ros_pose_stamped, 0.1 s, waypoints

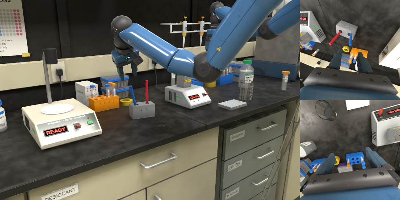R 683 -216 244, 0 0 -100, 0 100 0, 94. L 602 385 207, 44 -32 -84, 22 94 -25, 46. Camera -312 916 410, 79 -55 -28, -58 -82 -2
right_pose: {position: {x: 0.6831, y: -0.2156, z: 0.2438}, orientation: {x: 0.000, y: -1.000, z: 0.000, w: 0.000}}
right_gripper: {position: 0.0940}
left_pose: {position: {x: 0.6023, y: 0.3852, z: 0.2069}, orientation: {x: 0.080, y: 0.956, z: -0.150, w: 0.241}}
left_gripper: {position: 0.0460}

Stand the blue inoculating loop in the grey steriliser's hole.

right_pose: {position: {x: 0.6827, y: -0.2155, z: 0.2443}, orientation: {x: 0.000, y: -1.000, z: 0.000, w: 0.000}}
left_pose: {position: {x: 0.6021, y: 0.3858, z: 0.2073}, orientation: {x: 0.080, y: 0.955, z: -0.150, w: 0.242}}
